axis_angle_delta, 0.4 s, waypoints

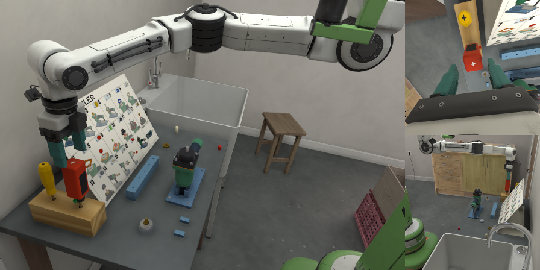R 930 319 254, 0 0 -100, 6 -100 0, 61. Base. Camera 515 729 657, 19 -83 -52, -95 -29 11

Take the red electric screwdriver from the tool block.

position: -0.2 -0.1 -7.6
base: 0.0 0.0 0.0
